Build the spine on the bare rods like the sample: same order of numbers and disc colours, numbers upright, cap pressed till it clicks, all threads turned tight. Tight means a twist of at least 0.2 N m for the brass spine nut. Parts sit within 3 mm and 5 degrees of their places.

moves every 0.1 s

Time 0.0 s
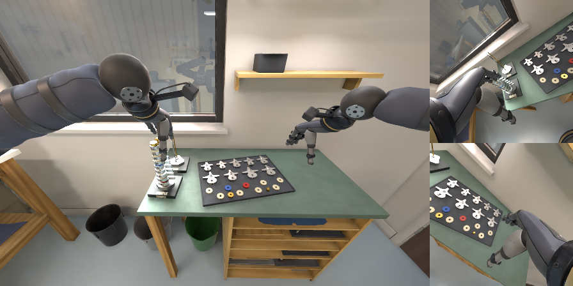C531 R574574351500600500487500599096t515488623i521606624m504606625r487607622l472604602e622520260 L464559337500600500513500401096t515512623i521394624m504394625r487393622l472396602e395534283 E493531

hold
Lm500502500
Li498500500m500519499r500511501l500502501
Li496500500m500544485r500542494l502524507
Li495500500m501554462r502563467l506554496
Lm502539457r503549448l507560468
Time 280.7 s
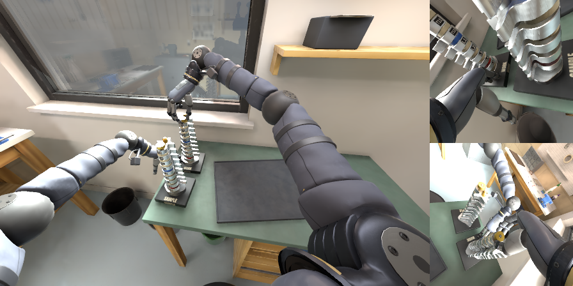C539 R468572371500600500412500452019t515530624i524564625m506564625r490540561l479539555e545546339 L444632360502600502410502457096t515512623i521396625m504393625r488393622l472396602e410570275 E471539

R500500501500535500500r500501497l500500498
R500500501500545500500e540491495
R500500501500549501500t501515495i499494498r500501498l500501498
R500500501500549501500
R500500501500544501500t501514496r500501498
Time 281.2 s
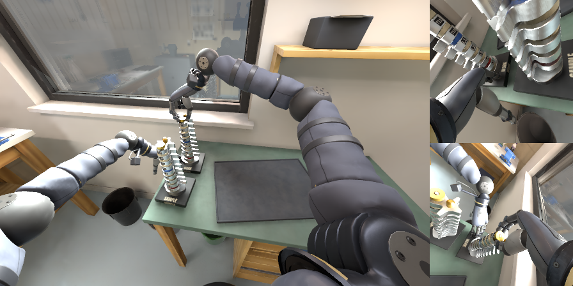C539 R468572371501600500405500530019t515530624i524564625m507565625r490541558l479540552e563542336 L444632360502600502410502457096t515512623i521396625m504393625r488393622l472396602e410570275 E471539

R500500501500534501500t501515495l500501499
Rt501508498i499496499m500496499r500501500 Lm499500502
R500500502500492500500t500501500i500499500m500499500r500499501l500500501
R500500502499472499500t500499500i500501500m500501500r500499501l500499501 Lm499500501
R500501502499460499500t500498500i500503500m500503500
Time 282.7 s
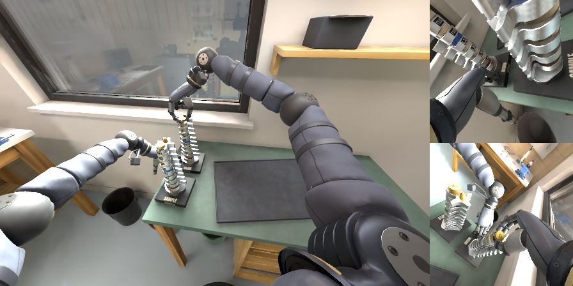C539 R468572371501600500400501505019t515531624i524565625m506565625r490540563l479539557e559546338 L444632360502600502410502457096t515512623i521396625m504394625r488393622l472396602e410570275 E471539

R499500501500546501500
R499500501500538501500r500500497l500500498e509484495
R500500501500526501500t501511497i499495499m500494498l500500498
R500500502500502500500t500504499i500498500m500498500r500500501l501500500
R500500502499478500500t500499500i500501500m500501500l500500501
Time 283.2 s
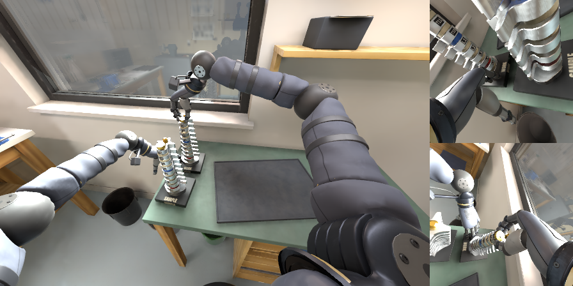C539 R468572371500600501416500554020t515530624i524565625m506565625r490540560l479540554e564541336 L444632360502600502410502457096t515512623i521396625m504393625r488393622l472396602e410570276 E471539

R500501502499463500500t500498500i500502500m500502500
R500501502500456500500t499497500i500503500m500503500l500500501 Lm500500501
R499501502500452499500
R499501502500450499500t500502500i500498500m501498500r500500505l500499505e462505505
R499502501500457500500t500504500i500495500m501495500
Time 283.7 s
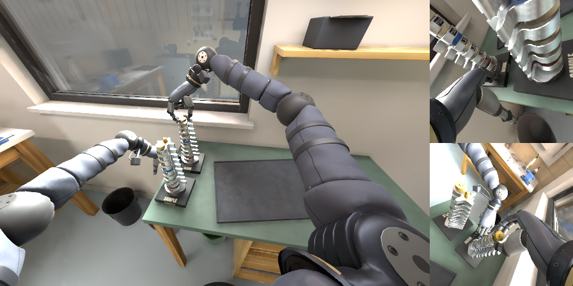C539 R468572371501600500403501476025t515528624i524568625m506568625r490540563l478539557e552547339 L444632360502600502410502457096t515512623i521396625m504394625r488393622l472396602e410570275 E471539

R500501501500469501500
R500501501500493500500t500502500i499500500m500499500
R500501501500518499500t501509497i499498499m500497498r500500498l501501498 Lm499500501
R501501501500536500500t501516495i499495498m500495497r500500497e536497498
R501501501500547500500t502518495i499493498m499493497r500500497l501500497
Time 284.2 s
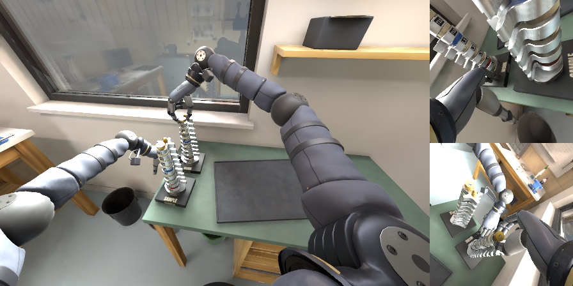C539 R468572371501600500402501479020t515530624i524565625m507565625r490540564l479540558e553547339 L444632360502600502410502457096t515512623i521396625m504394625r488393622l472396602e410570275 E471539

R500500501500550501500i499492498m499492497r500500497l501500497
R499500501500548501500t502515496r500500497
R499500501500541501500r500500497l500500498e512482494
R499500501500532501500l500500498
R500500501500512500500t501507498i499497499m500497499l500500499
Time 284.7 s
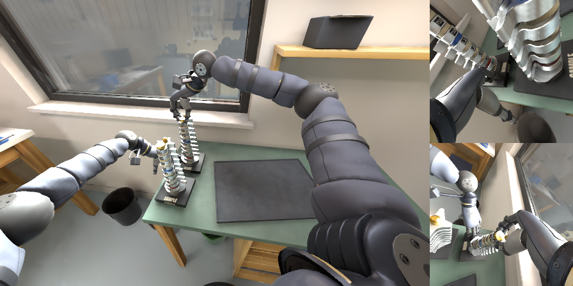C539 R468572371500600501414500551019t515531624i524565625m506565625r490540561l479540555e564540336 L444631360502600502410502457096t515512623i521396625m504394625r488393622l472396602e410570275 E471539

R500500502500487500500t500500499i500501500m500501500r500500501l500500501
R500501502500469500500t500498500i500502500m500502500
R500501502499458500500t499498500i500503500m500503500
R500501502499453499500t499497500i500503500m500503500r500500501
R499501502500450499500t500498500
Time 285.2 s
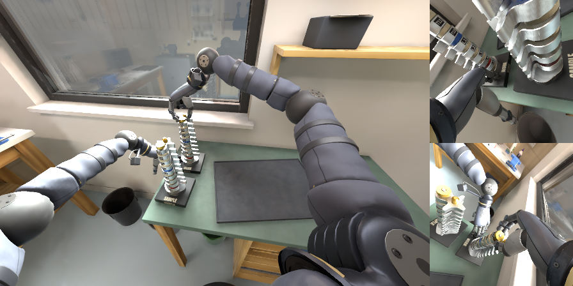C539 R468572371500600500401500512025t515528624i524568625m506568625r490540561l479540555e558546338 L444631360502600502410502457096t515512623i521396625m504394625r488393622l472396602e409570275 E471539

R499501501500453500500t500504500i500496500m501496500r500500505l500499504e461504504
R499502501500464501500t500504500
Rt500501500i500495500m500495500
R500501501500508500500t500502500i499500500m500499500
R501500501500529499500t501509498i499498499m500498499r500501498l501501499
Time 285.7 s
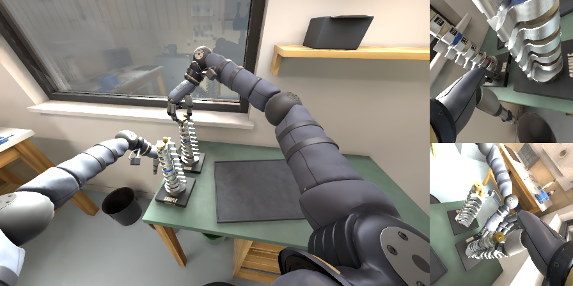C539 R468572371500600500409500459022t515527625i524565625m506565625r490540566l478539559e548547339 L444632360502600502410503457096t515512623i521396625m504393625r488393622l472396602e410570275 E471539

R502501502500543499500t502517495i499495498m500495497r500500497l501501497e539493496
R501501501501549500500t503517495i499493498m499492497r500500497
R500500500501550501500i499491498m499491497r500500497l501500497 Lm499499500
R499500501500545501500r500500497
R499500501500536501500r500500497l500500498
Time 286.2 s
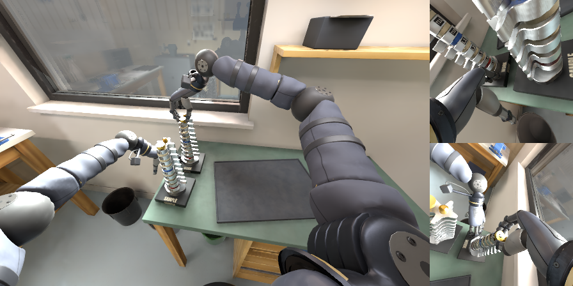C539 R468572371501600500406500535019t515531624i523566625m506565625r490540562l479539556e563542336 L444632360502600502410502457096t515512623i521396625m504394625r488393622l472396602e410570275 E471539

R499500501500521501500t501510497i499494498m500495498r500500499e502489497
R500500501500497500500t500503500i500499500m500499500r500500501l500500501
R500500501500475499500t500499500i500502500m500502500
R500501502500461500500t500498500i500503500m500503500
R500501502500455500500t499497500i500503500m500503500e481523508 Lm500500501
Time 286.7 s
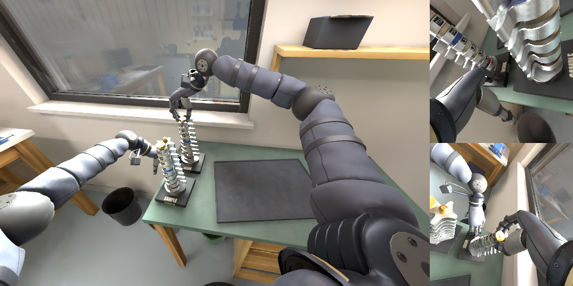C539 R468572371501600501406500535022t515529624i524567625m506566625r491540562l479539555e563543337 L444632360502600502410502457096t515512623i521396625m504393625r488393622l472396602e410570275 E471539

R500501502500451500500
R500502502500450500500t500504500i500496500m500496500r499500504l500500504
R499501502500459500500t500504500
R499501501500474500500i500495500m501495500
R500501501500499500500t500505498i500499499m500499499
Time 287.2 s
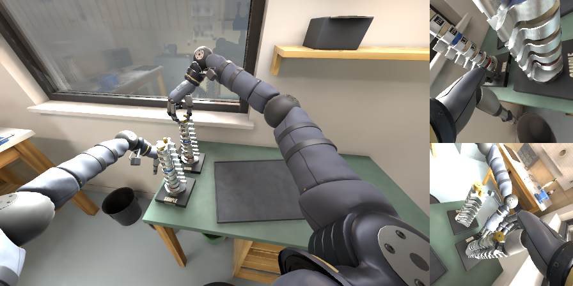C539 R468572371500600500410500456022t515528625i524566626m506565626r490540565l479539559e546549339 L444632360502600502410502457096t515512623i521396625m504393625r488393622l472396602e410570275 E471539

R501501501500522499500t501512497i499497499m500498499r500501498l500500498e525498498 Lm499500502
R502501501500539499500t502518494i499495498m500495497r500500497
R500500501500548500500i499493498m500493497l501500497
R499500501500550501500i499491498m500491497r500500497
R499500500501548501500r500500497l501501498e521485494 Lm499499500
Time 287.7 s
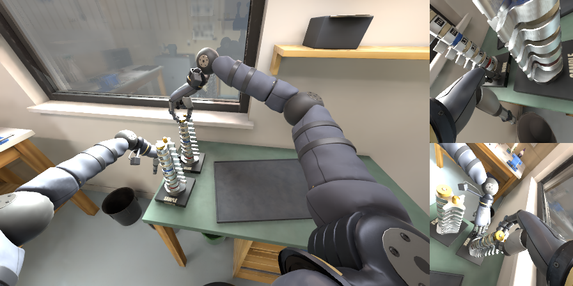C539 R468572371501600500402501520019t515531624i524566625m506565625r490540562l479540556e561546337 L444631360502600502410503457096t515512623i521396625m504394626r488393622l472396602e409570275 E471539

R499500501500539501500l501500498
R499500501500529501500t502513496i499493498m500493497r500500498l500500498
R500500501500507500500t501506499i499498499m500497499r500501500l500499500
R500500501500483500500t500500499i500501500m500501500r500500501l500500501
R500500502499465500500t500499500i500502500m500502500e495510503
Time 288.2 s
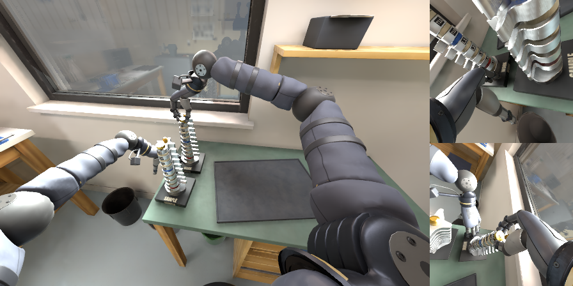C539 R468572371500600501415500552020t516530624i524566625m506565625r490540560l479539555e564543337 L444631360502600502410502457096t515512623i521396625m504393625r488393622l472396602e410570275 E471539

R500501502499456499500t499497500i500503500m500503500
R499501502500452499500m500503500
R499502502500450500500t500499501i500499500m500499500r500500503l500500503
R500501502500456500500t500504500i500495500m500495500r500500505l500499504
R500501501500466500500t500504500e468497500
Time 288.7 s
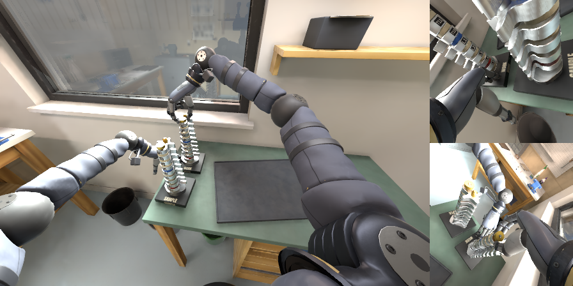C539 R468572371500600500406500465023t515528624i524567625m506567625r490540564l478539558e549549339 L444632360502600502410502457096t515512623i521396625m504394625r488393622l472396602e410570275 E471539

R500501501500479500500t500501500i499500500m500499500
Rt500507498i499498499m500498498r500501499l501500500
Rt501514496i499495498m500495497r500500497l501501497
R500501501500500500500t501512497m500496498
Rm500495499r500500497
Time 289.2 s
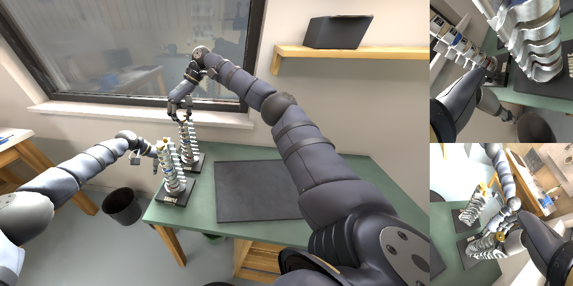C539 R468572371500600500415500448020t515530624i524565625m507565625r490540563l479540557e543547339 L444631360502600502410502457096t515512623i521396625m504394625r488393622l472396602e410570275 E471539

R500500501500509500500t501511497r500500497l500500498 Lm499499500
R500500501500522500500t501512497r500500497l500500498
R500501501500535500500m499495498r500500497l500501498
R500501501500545500500t501513497i499495499m499494498r500500497l501501498e539494496
R500501501500549500500i499494499l500501498
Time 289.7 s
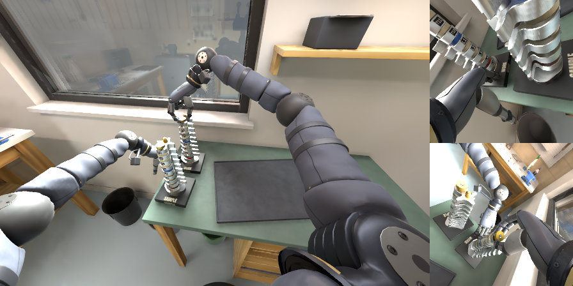C539 R468572371501600501400501494019t515530624i524565625m506565625r490540559l479540554e557547338 L444632360502600502410502457096t515512623i521396625m504394625r488393622l472396602e410570275 E471539

R500501501500549501500t501513496r500501498l500501498
R499501501500543501500t501515495i499492498m500492497
R499501502499534501500l500501498 Lm500500501
Rt501508498i499496499m500496499l500500499e501492498
R500501502500492500500t500501500i499500500m500499500l500500501
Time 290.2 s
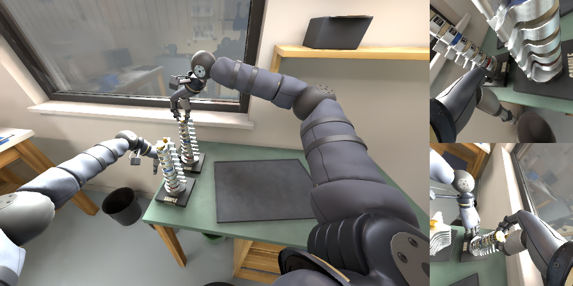C539 R468572371500600500418500557019t515530624i524564625m506565625r490541557l478542551e564541336 L444632360502600502410502457096t515512623i521396625m504393625r488393622l472396602e410570276 E471539

R500501502500472499500t500499500i500502500m500502500
R500501502499460500500t500498500i500503500m500503500
R500501502499453500500t500497500i500504500m500504500 Lm500500502
R500501502500450500500i500503500m500503500
R499501501500452500500t500504500i500495500m500495500r500499509l501497507e462503504
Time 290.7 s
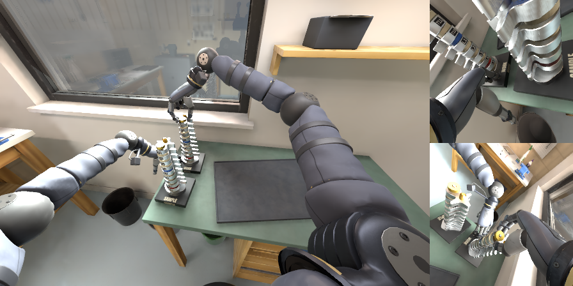C539 R468572371501600500400501497027t515527624i523569625m506569625r490541557l478542552e555548338 L444632360502600502410502457096t515512623i521396625m504394626r488393622l472396602e409570275 E471539

R499501501500462500500i500495500m500495500
R500500502500478500500i500495500m500495500 Lm499500500
R500501502500503500500t499505498i500499499m500499499 Lm499500500
R500501502500526500500t500511497i499496499m500496498r500501498l500501498
R501501501501541500500t501518494i499494498m500494497r500500497l501500497e540496497
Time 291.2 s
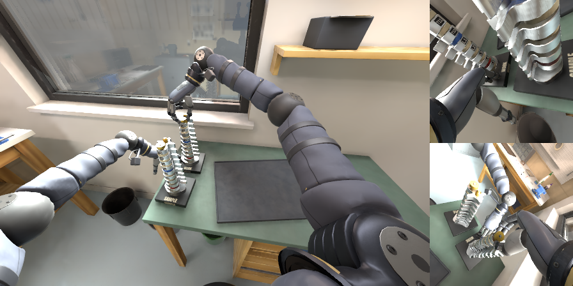C539 R468572371501600500405500469021t515529624i524565625m506565625r490540565l479539559e551548339 L444632360502600502410503457096t515512623i521396625m504394625r488393622l472396602e410570275 E471539

R501500501501548500500i499493498m500493497l501500497
R500500501500549500500i499491497m500492497r500500497l501500497
R499500501500547501500
R499500501500538501500r500500497l500500498e508484495
R500500501500526501500t501512497i499494499m500494498
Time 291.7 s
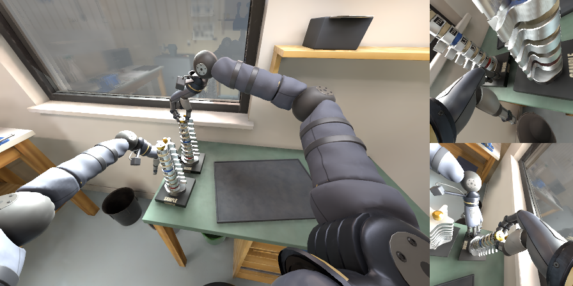C539 R468572371500600501413500550019t515530624i524565625m506565625r491540561l479539554e564541336 L444632360502600502410502457096t515512623i521396625m504394625r488393622l472396602e410570276 E471539

R500500501499502500500t500504499i500498499m500498499r500500501l501500500
R500500502499479500500t500499500i500501500m500501500l500500501
R500501502499463500500t500498500i500502500m500502500
R500501501500455500500t500497500i500503500m500503500
R500501501500451500500e474510506
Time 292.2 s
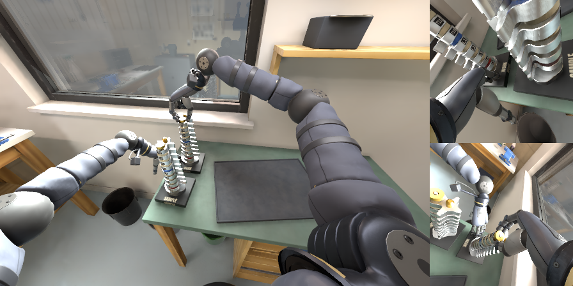C539 R468572371500600500401500513024t515528624i524568625m506567625r491540562l479539555e560545337 L444631360502600502410502457096t515512623i521396625m504394625r488393622l472396602e409570275 E471539

R499501502500450500500t500502500i499498500r499500505l500500505
R499501502500458500500t499504500i499496500
R499502501500470500500
R500501501500493500500t499500500i500501500
R500501501500517500500t500506498i500499499m500498499r500500499l500500499
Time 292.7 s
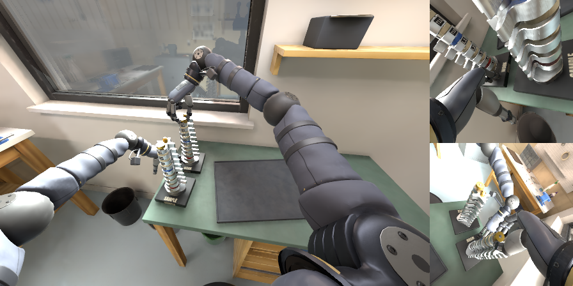C539 R468572371500600500411500455024t515528625i524566625m506568625r490540566l479539560e546547339 L444631360502600502410503457096t515512623i521396625m504393625r488393622l472396602e410570275 E471539

R501501502500536500500t501513497i499495499m500495499r500500497l500500497e536496498
R501500501500547500500t501510497i499496499m500496499l501500497
R500500500500550500500i499496499r500500497l501501497
R499500500500549500500t502509498i499494499m500496499r500500497
R499500501500542501500t502510497i499493498r500500497l501500498e512482494
